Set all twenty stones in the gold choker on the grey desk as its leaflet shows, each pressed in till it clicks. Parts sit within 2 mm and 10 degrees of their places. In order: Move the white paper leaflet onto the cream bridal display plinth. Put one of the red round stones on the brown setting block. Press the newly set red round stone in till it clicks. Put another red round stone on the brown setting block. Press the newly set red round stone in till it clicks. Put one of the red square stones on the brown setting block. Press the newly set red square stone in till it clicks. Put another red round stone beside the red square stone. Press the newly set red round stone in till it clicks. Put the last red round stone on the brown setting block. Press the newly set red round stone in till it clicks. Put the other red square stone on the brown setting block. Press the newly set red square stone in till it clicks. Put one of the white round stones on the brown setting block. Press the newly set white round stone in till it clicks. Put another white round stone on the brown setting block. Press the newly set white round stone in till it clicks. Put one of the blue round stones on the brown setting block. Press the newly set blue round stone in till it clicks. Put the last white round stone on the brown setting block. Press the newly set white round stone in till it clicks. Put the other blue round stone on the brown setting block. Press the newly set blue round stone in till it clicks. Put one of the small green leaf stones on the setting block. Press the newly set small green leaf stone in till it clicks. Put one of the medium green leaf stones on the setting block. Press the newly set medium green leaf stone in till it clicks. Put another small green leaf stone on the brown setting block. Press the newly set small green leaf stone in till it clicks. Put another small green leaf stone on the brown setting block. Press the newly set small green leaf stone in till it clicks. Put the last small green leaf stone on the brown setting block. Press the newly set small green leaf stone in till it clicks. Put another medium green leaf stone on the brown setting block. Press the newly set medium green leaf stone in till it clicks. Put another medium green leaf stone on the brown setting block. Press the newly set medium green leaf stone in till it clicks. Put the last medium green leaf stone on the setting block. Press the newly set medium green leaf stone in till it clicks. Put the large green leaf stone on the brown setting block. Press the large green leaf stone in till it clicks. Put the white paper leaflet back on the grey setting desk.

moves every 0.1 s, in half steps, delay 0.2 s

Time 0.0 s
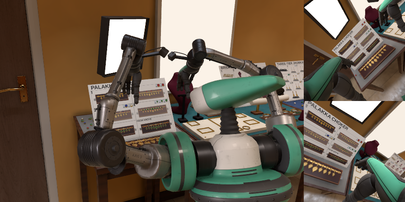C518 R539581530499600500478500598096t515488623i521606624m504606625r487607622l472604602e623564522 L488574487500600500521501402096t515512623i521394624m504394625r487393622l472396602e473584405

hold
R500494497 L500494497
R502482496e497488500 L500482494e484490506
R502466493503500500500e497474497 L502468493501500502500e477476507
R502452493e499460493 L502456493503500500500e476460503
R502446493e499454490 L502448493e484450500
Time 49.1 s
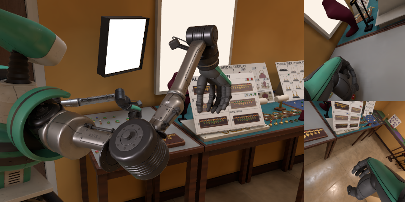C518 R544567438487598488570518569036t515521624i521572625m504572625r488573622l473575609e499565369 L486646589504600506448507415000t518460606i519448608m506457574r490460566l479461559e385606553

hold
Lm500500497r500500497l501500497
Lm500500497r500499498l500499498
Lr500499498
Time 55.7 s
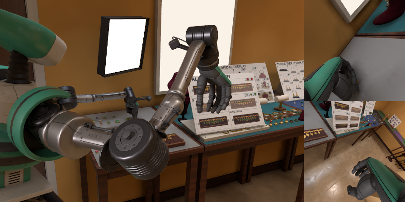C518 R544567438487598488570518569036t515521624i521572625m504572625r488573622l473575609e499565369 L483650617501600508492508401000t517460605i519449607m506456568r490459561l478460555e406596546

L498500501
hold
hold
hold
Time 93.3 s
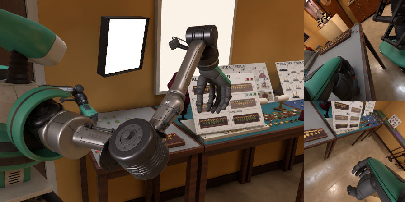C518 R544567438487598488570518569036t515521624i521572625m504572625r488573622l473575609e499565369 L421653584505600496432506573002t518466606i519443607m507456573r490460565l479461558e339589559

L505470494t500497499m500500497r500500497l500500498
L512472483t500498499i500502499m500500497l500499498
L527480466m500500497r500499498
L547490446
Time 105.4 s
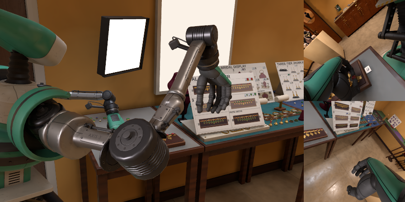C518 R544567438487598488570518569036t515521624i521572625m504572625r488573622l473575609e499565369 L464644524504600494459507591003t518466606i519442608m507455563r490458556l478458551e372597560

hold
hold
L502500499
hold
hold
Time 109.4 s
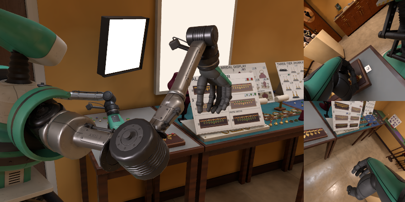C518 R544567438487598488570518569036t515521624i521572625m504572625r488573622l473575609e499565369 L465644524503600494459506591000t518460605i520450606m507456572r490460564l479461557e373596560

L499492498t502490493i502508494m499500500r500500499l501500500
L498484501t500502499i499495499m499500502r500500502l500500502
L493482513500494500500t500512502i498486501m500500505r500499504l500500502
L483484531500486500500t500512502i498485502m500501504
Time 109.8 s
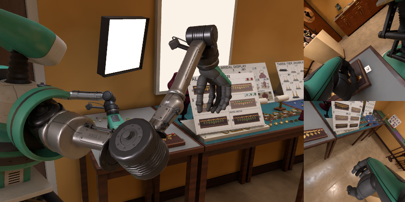C518 R544566438487598488570518569036t515521624i521572625m504572625r488573622l473575609e499565369 L465644524503600494458507591000t517459606i519449607m507456569r490460561l479461555e373596560

L470492562500474500500t500511503m500500502r500500502l500500502
L456498587500464500500t500505500m500500501r500500502
L447504607500456500500l500500502
L443510615500450500500e404476501
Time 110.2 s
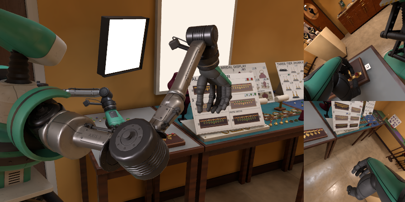C518 R544567438487598488570518569036t515521624i521572625m504572625r488573622l473575609e499565369 L461641531504600495450506586010t518470607i518435608m506457574r490459565l479461557e366594562

L440520618500448500500e408474496
L439526621500450500500e420478492
L439528621500450500500
L443522618500450500500
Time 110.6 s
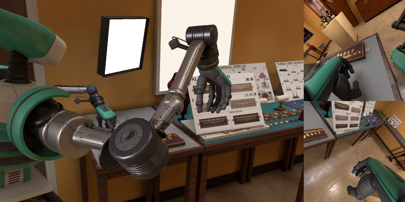C518 R544567438487598488570518569036t515521624i521572625m504572625r488573622l473575609e499565369 L447644556506600496421507561012t518472607i517434608m506457574r490460566l479461559e343589560

L445518611500452500500
L451512599500456500500
L463508572503468500500
L477506546503480500500
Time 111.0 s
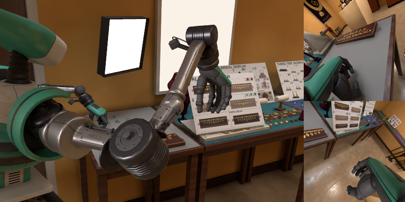C518 R544566438487598488570518569036t515521624i521572625m504572625r488573622l473575609e499565369 L435648580507600498405507530012t518472607i517434608m506457574r490460566l479461559e333586557

L490502523
L496500508500496500500
hold
hold
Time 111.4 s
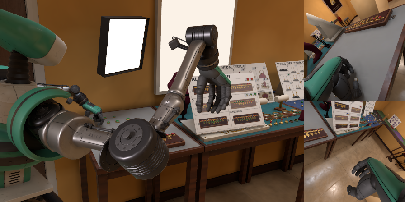C518 R544566438487598488570518569036t515521624i521572625m504572625r488573622l473575609e499565369 L430649589507600499402507518012t518472607i517434608m506457574r490460566l479461559e331586557

hold
hold
L502508499
L502516499500502500500
L502520499
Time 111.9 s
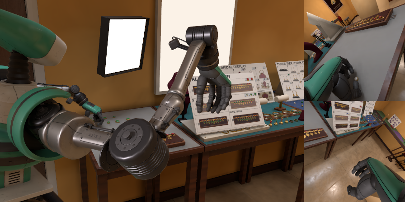C518 R544567438487598488570518569036t515521624i521572625m504572625r488573622l473575609e499565369 L430650589507600499402507517012t518472607i517434608m506457574r490460566l479461559e331585557

L500514500
hold
L498502501
hold
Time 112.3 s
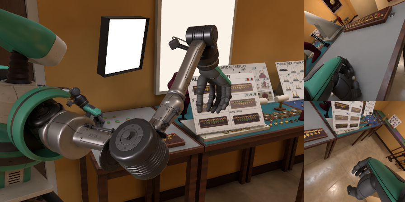C518 R544566438487598488570518569036t515521624i521572625m504572625r488573622l473575609e499565369 L430653588507600499402507518012t518472606i517434608m506457574r490460566l479461559e332587557

L500500500
Lt500497500i500503500
Lt500495500i501505500
Li501505500
Li501505500
Li500505500
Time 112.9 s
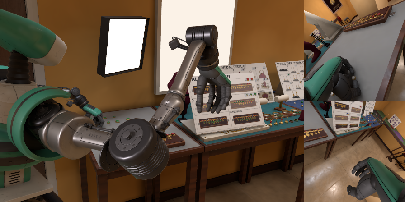C518 R544567438487598488570518569036t515521624i521572625m504572625r488573622l473575609e499565369 L430653588507600499402507518008t518469606i518437608m506457574r490460566l479461559e332587557

Lt500499500i500505500
Lt500498500i500505500
Lt500497500i501505500
Lt500500499i500502499
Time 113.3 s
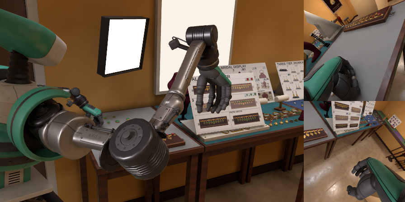C518 R544567438487598488570518569036t515521624i521572625m504572625r488573622l473575609e499565369 L430653588507600499402507518003t518467606i518442608m506457574r490460566l479461559e332587557

Lt501498498i501503497m500500498r500500498l500500499
L500498500t501497498i501503497m500500497r500500497l501500497
L500486500t501495498i501504498m500500497
L502474499t500496498m500500497r500500497
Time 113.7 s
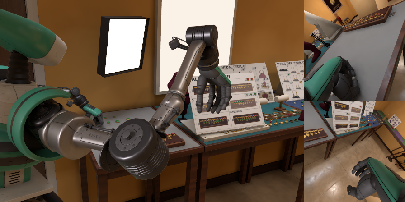C518 R544567438487598488570518569036t515521624i521572625m504572625r488573622l473575609e499565369 L430653588507600499402507518001t518467606i519444608m506457573r490459565l479461559e332587557

L510470490m500500497r499500497l500500498
L520476477m500500497l500500498
L541486455500498500500i501505497m500500497r500500497l500500498e515496506
L559494436m500500497l500499498
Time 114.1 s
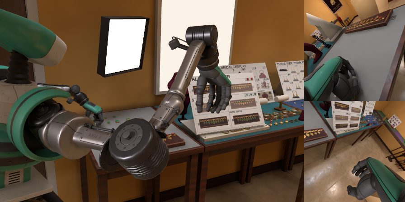C518 R544566438488598488570518569036t515521624i521572625m504572625r488573622l473575609e499565369 L432648586507600499402507518001t518466606i519444608m507457569r490460561l479461555e332586557

L573496421500498500500m500500497r500499497l500499498
L576496413500498500500
L581486412500496500500m500499498r500499498l500499498
L582478410
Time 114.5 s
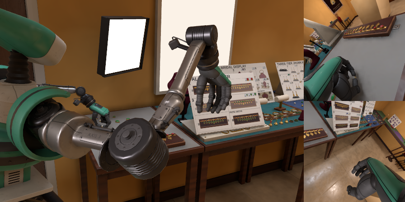C518 R544567438487598488570518569036t515521624i521572625m504572625r488573622l473575609e499565369 L447647572507600499402507517001t518466606i519444608m507457565r490459558l479460553e339588559

L582476410500498500500e570510511
L581478412500498500500r499499499l500499500
L581484412502496499500
L579494413
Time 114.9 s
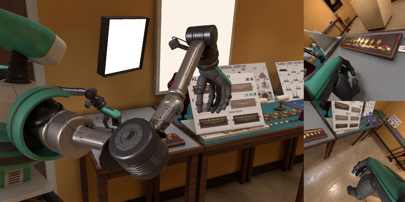C518 R544567438488598488570518569036t515521624i521572625m504572625r488573622l473575609e499565369 L464642554507600499401507515001t518466606i519444608m507456564r490458557l478459551e353590562

L576500418t500496498m500500499r500499499
L567506427500498500500
L550506443l500500499e560510489
L530504464499498498500e537504492
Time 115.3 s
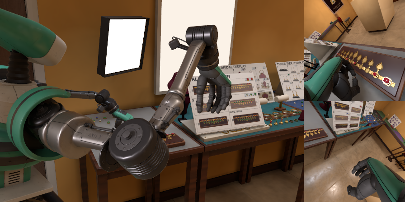C518 R544567438488598488570518569036t515521624i521572625m504572625r488573622l473575609e499565369 L479642539507600500401507514001t518466606i519444608m507455563r490457556l478458551e366594562

L513500485
hold
hold
hold
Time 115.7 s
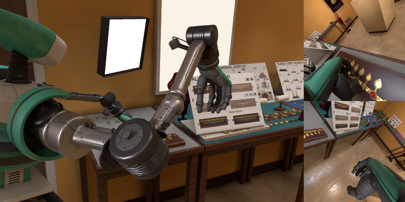C518 R544566438488598488570518569036t515521624i521572625m504572625r488573622l473575609e499565369 L485642533507600499401507512001t518466606i519444608m507456563r490457556l478458551e375595560

L501506502502500499500
L501512502
L498514501
L498510501
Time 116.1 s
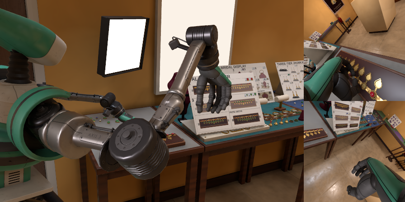C518 R544567438487598488570518569036t515521624i521572625m504572625r488573622l473575609e499565369 L485644533508600500401508512001t518466606i519444608m507456563r490457556l478458551e375596560

L500506500
hold
hold
hold
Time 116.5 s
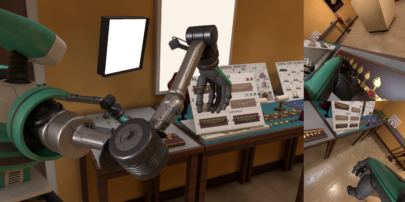C518 R544567438487598488570518569036t515521624i521572625m504572625r488573622l473575609e499565369 L485645533508600500401508512001t518466606i519444608m507456563r490457556l478458551e375597560

L500498500500498500500t500498499i500503499
Lt500501500i500501500
L500498500500498500500i500499500
L500496500t500502500i500498500
L499492498t500503500i500497499
L499486498t500503500i500497500
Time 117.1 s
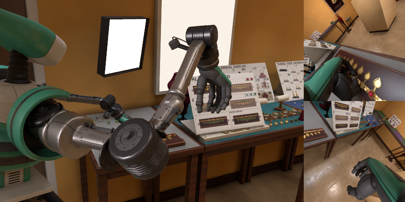C518 R544567438487598488570518569036t515521624i521572625m504572625r488573622l473575609e499565369 L485645533508600500401508511003t518467606i519443608m507456563r490457556l478458551e375597560

L498486501i499495500m500501505r500501502l500501501
L498490501t499500500m500501507r500502506l501502505
L500494500m500501508r500501505l501502504
Lm500500506r500501503l501501506
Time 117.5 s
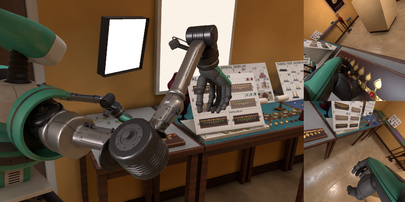C518 R544567438487598488570518569036t515521624i521572625m504572625r488573622l473575609e499565369 L485643533508600500401508511008t518470606i519438608m507456566r490458557l478459551e375596560

Lr500502503
Lm500500502r500502503l501501504
Lt500497500i500503499m500500502r500500504
L500500503500502500500t500495500i500505500
